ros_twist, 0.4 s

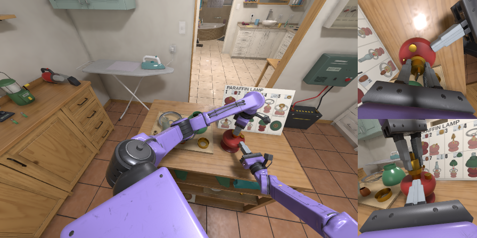R 581 187 107, 40 91 -8, 91 -40 0, 0. L 605 249 146, 0 0 -100, -96 -28 0, 33. Base. Head 57 46. Camera 94 68 687, 38 58 -72, 83 -55 0

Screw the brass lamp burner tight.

right_twist: {linear: {x: 0.000, y: 0.000, z: 0.000}, angular: {x: 0.00, y: 0.00, z: 0.00}}
right_gripper: {position: 0.000}
left_twist: {linear: {x: 0.000, y: 0.001, z: 0.001}, angular: {x: 0.00, y: 0.00, z: 0.03}}
left_gripper: {position: 0.043}
cmd_vel: {linear: {x: 0.000, y: 0.000}, angular: {z: 0.000}}
head: {pan: 0.00, tilt: 0.00}
